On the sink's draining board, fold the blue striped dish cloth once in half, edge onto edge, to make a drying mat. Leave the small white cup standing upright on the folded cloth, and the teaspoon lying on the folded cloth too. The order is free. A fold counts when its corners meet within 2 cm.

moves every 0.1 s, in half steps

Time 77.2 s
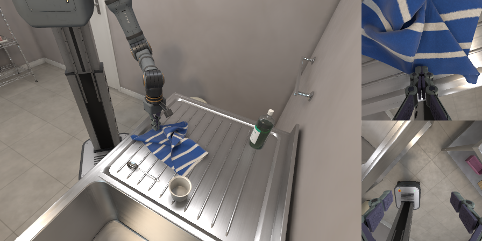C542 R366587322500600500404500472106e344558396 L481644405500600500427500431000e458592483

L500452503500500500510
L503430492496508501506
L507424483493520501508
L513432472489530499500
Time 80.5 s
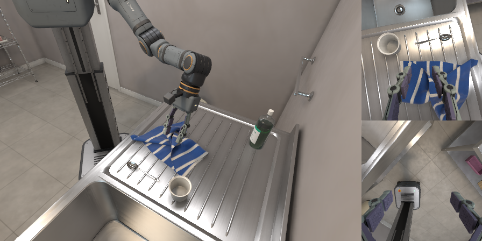C542 R366588322500600500404500472106e344558396 L501613365473591467422500563042e475571454

R497542503e500538497 L497542503e497540494
R499560501e501552499 L497558503e497552494
R499568501e500558500 L499568501e497556494
R499566501e501556499 L499564501e497556494
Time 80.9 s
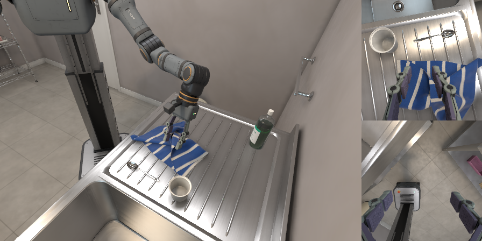C542 R366597322500600500404500472106e344566396 L501623365473591467422500563042e475579454

R497560503e501554499 L497558503e497556494
R498554504e500552497 L497552503e500554494
R498546504e502550496 L498544504e500552494
R497530503e502536496 L498530504e502540493
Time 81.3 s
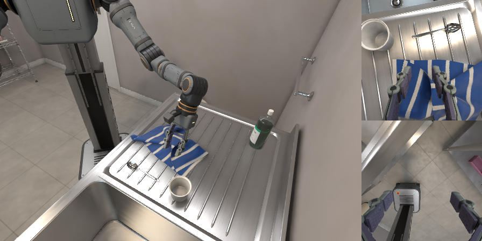C542 R366606322500600500404500472106e344575396 L501632365473591467422500563042e475588454

hold
hold
hold
L497498503
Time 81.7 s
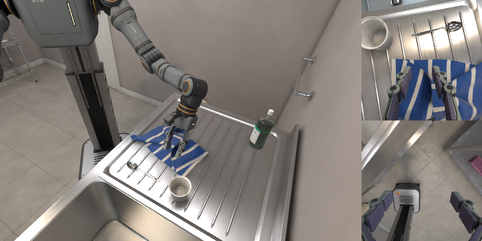C542 R366607322500600500404500472106e344578396 L501633365473591467422500563042e475591454

hold
hold
L492514494499502499503
L488528489497504497506
L484540485497506497500
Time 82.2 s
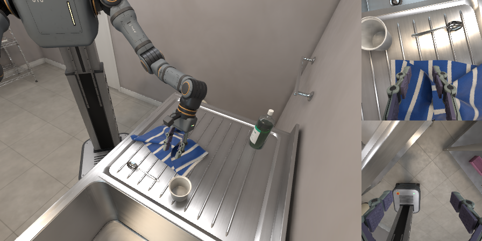C542 R366607322500600500404500472106e344578396 L500635364473591467423500563046e474591453

L485542486497504497500
L489540491497504497500
L494534500
L498522504
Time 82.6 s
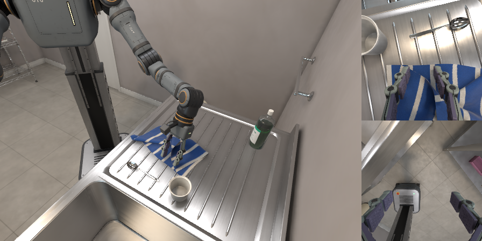C542 R366607322500600500404500472106e344578396 L499641362474591467424502565048e472592452

R498498504
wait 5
L497496503
hold
hold
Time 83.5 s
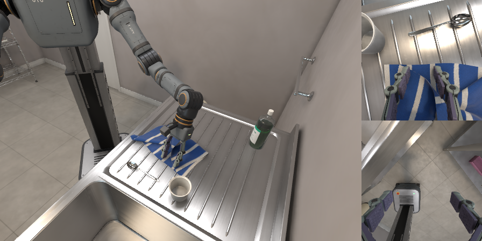C542 R366607322500600500404500472106e344578396 L499643362474591467424502565048e472593452

hold
L499500501
L499502501
L497504500
L497506503
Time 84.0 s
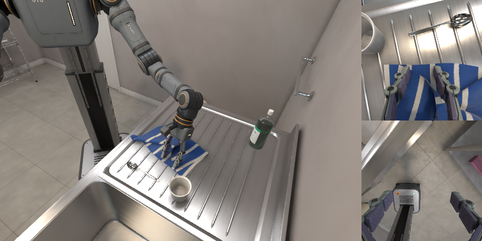C542 R366607322500600500404500472106e344578396 L499643362474591466424502565048e472592452

hold
hold
hold
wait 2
L499506501
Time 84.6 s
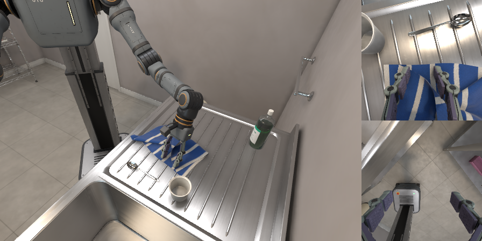C542 R366607322500600500404500472106e344578396 L499643362474590466424502565048e472592452

L499508501501500501500
L499508501501500501504
L500508500
L501508499500500500508
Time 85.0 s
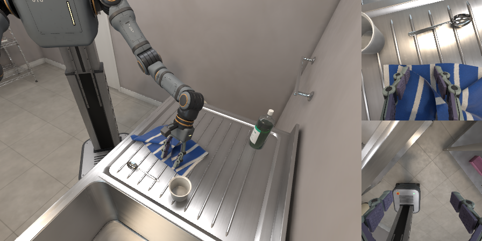C542 R366607322500600500404500472106e344578396 L499643362473590467424501565052e472591451

L503506497
hold
L500506500501498499497
hold
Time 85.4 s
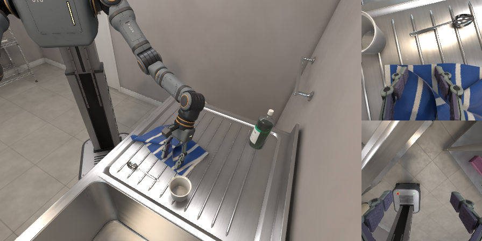C542 R366607322500600500404500472106e344578396 L500643362473590467424501565056e472591450

L499506501500500500496
L497508503500500500500
hold
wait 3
L499508501500500500507
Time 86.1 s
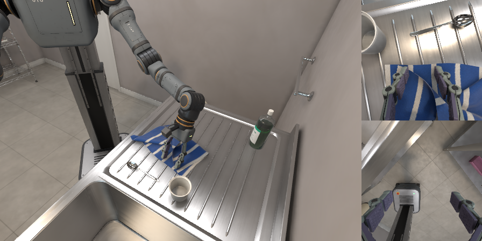C542 R366607322500600500404500472106e344578396 L500643361473590467424501565053e472590450

L500508500
L501508499500500500512
L503506497
L503504497501500499503
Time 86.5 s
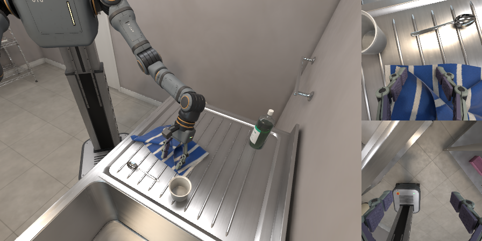C542 R366607322500600500404500472106e344578396 L500644361472590467424501565064e472590449

L503506497
L503506497500500500504
L503506497
L503506497499500499505
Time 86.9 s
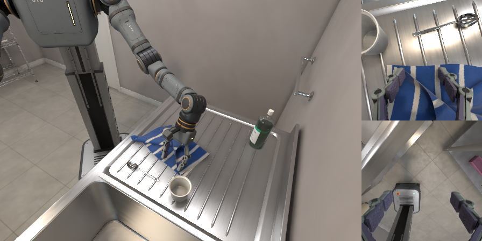C542 R366607322500600500404500472106e344578396 L501644360472590467424500565073e472588447

L504506496
L503504497500500497504
L503506497
L501504499
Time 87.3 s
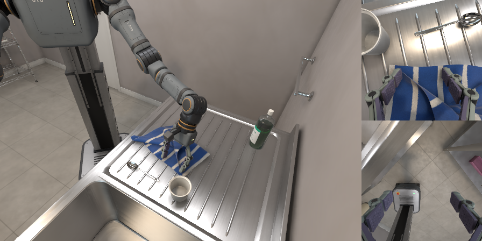C542 R366607322500600500404500472106e344578396 L502645359473591467424501566083e472587446

L501504499500500500500
L500504500
hold
hold
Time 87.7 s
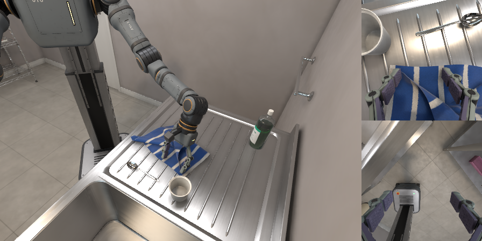C542 R366607322500600500404500472106e344578396 L502645359472591468425500566083e472586445

hold
L493480495
L492462488499496499490
L494448484497486500490
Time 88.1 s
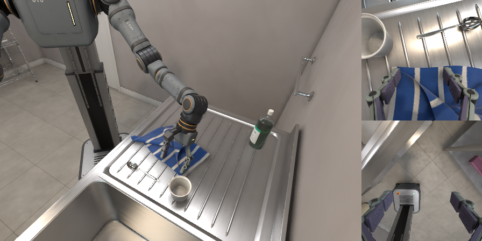C542 R366607322500600500404500472106e344578396 L502643358473591468424501565083e472586445

L498446489494474500485
L503454495494464500500
L509460498493458501487
L514468498493454501500
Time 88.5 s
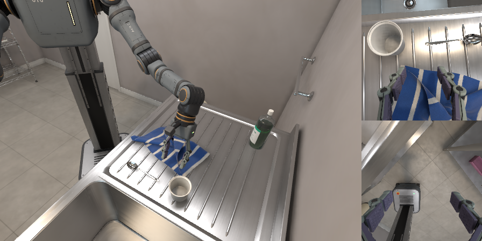C542 R366607322500600500404500472106e344578396 L502636356479590461415502552063e472589448

L517472498493452501489
L517476498493452501500
L516480499490450501488
L515484502490450501500
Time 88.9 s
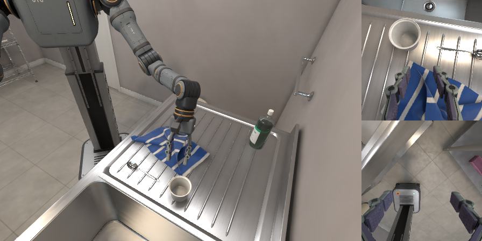C542 R366607322500600500404500472106e344578396 L505632355491588453403504524043e472593453

L517486501490450501489
L517490501492450500500
L517494501493450501489
L517498501493450501500
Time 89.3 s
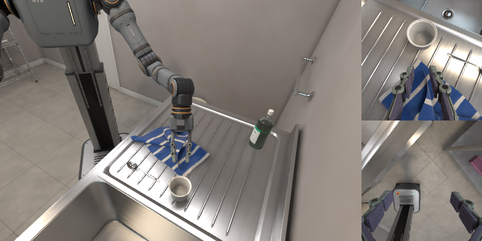C542 R366607322500600500404500472106e344578396 L508631355505586448400504497027e471597457

L518502502493452501489
L518504502492452500500
L518508502492452500490
L517508501492452500500
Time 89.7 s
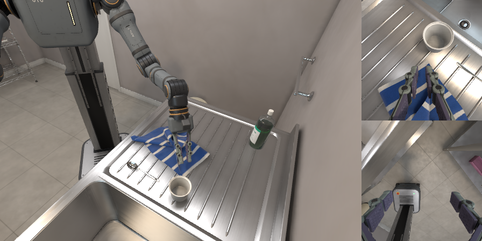C542 R366607322500600500404500472106e344578396 L512632355518583448404503471012e469599459

L515510502493454501494
L514512504494458500500
L512514505494460500493
L511518506494464500500
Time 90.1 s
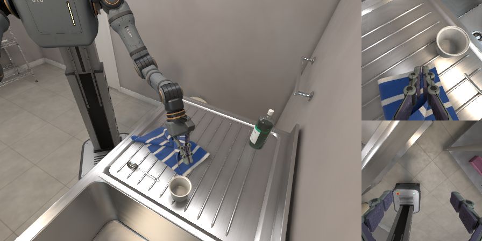C542 R366607322500600500404500472106e344578396 L514634355530582451414501450000e466601458

L508520506494468500500
L503528506496476498500
L500534506497484500500
L494538505
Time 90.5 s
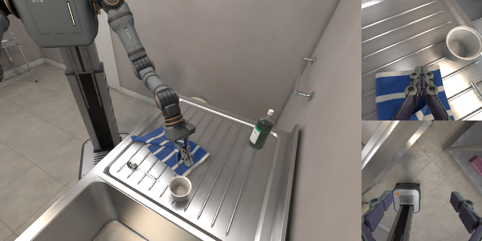C542 R366607322500600500404500472106e344578396 L515639356536581453421500439000e463602458

L493536507500496500500
hold
L496512504
L497502503
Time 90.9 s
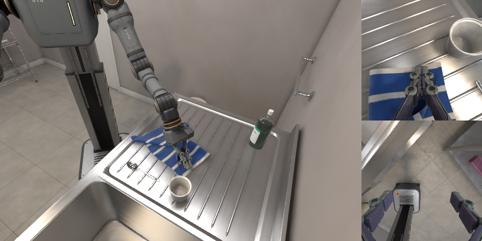C542 R366607322500600500404500472106e344578396 L514643356537581454422500438000e462603458

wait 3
L499502501
hold
hold
L499504501
hold
L503504500
L511504498
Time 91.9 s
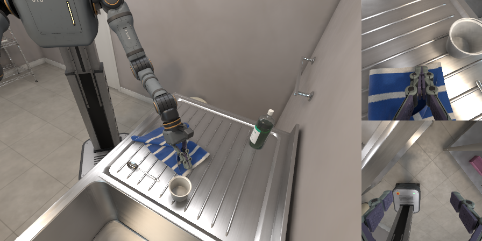C542 R366607322500600500404500472106e344578396 L514643356537581454422500438000e462603458

L520504495
L526504496
L529504496
L529504496
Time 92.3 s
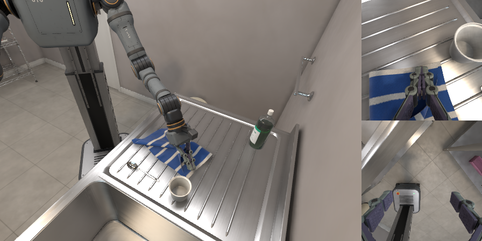C542 R366607322500600500404500472106e344578396 L518643355537581454422500438000e463601456

L524504497
hold
hold
hold
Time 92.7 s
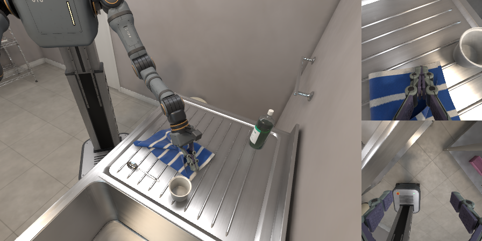C542 R366607322500600500404500472106e344578396 L520643355537581453422500438000e465600455

hold
L503504503
L517504501
L533504500
L547504498
L554504497
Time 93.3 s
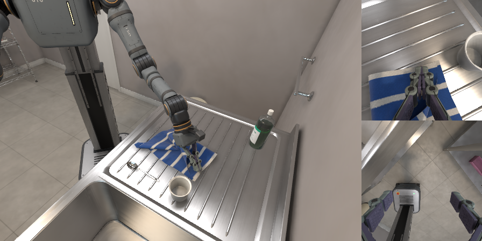C542 R366607322500600500404500472106e344578396 L524643354537581453422500438000e466598454

L557504497
L555504499
L552504499
L547504501
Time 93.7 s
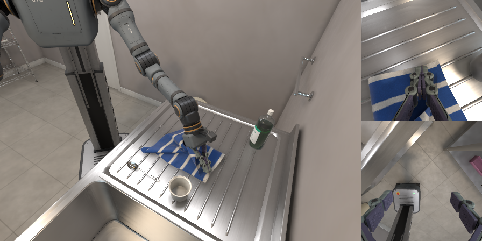C542 R366607322500600500404500472106e344578396 L532643353537581453421500438000e470593450

L534504502
hold
hold
hold
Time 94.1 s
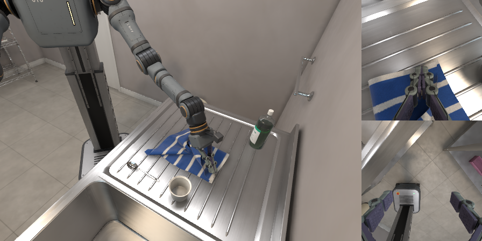C542 R366607322500600500404500472106e344578396 L537643353537581453421500438000e472590448

hold
L498478504500500500510
L494458505500500500513
L487434504
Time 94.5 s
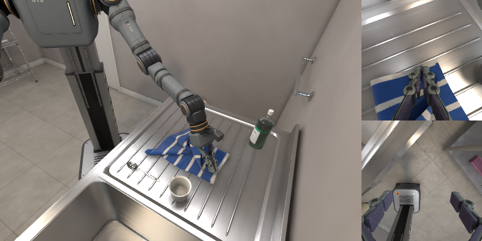C542 R366607322500600500404500472106e344578396 L536640353537581454421500438008e472590449

L474422501499502499529
L454430493496506496500
L431446484493508495529
L415466474492512494500
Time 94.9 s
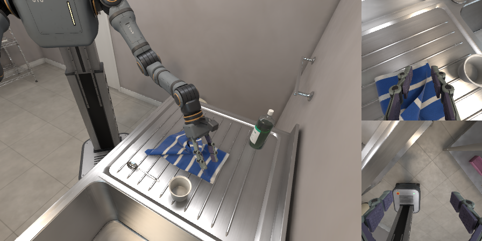C542 R366607322500600500404500472106e344578396 L529630352537579451420500440043e471593451

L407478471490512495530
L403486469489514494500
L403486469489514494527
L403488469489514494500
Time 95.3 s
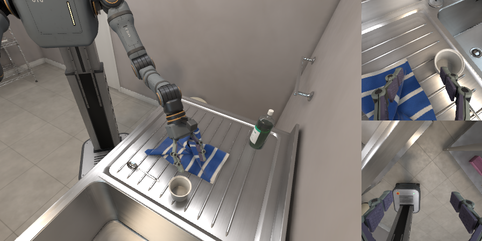C542 R366607322500600500404500472106e344578396 L515628346536575444416500446078e464599453

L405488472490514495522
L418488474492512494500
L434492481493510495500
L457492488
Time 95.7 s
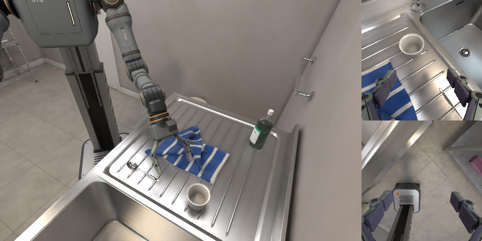C542 R366607322500600500404500472106e344578396 L503627343534572439413500451095e457603453

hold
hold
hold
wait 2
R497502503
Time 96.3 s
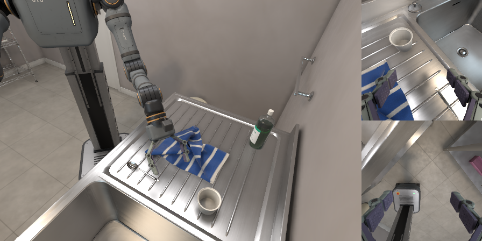C542 R366607322500600500404500472106e344578396 L501627342534571438412500452095e455603453

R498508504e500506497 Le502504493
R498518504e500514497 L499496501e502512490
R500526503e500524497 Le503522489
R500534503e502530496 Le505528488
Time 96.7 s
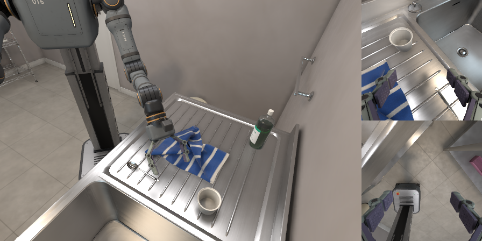C542 R366610322500600500404500472106e344580396 L501627342534571438412500452095e455605452

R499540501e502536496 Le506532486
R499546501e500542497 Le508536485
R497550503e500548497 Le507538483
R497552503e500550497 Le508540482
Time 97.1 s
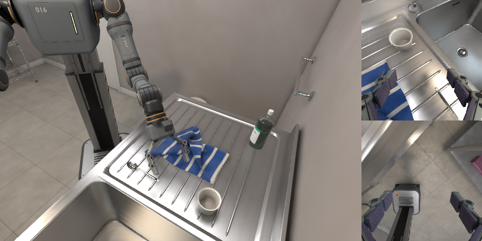C542 R366617322500600500404500472106e344587396 L501626342534571438412500452095e456611451

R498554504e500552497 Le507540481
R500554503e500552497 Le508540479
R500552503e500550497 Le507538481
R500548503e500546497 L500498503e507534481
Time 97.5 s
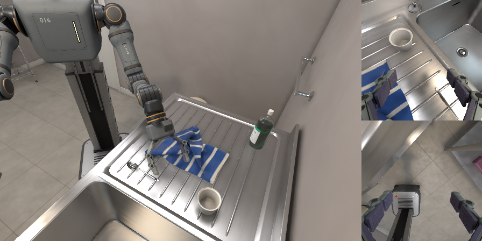C542 R366626322500600500404500472106e344596396 L500627342534571438412500452095e457618448

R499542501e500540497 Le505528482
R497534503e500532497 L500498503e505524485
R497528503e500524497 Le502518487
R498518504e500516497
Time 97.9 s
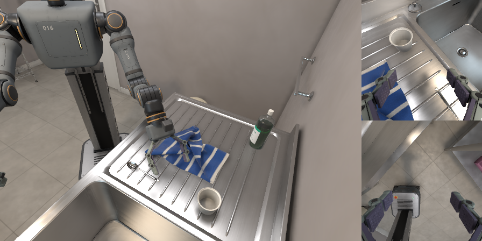C542 R366631322500600500404500472106e344603396 L501627342534571438412500452095e458622447

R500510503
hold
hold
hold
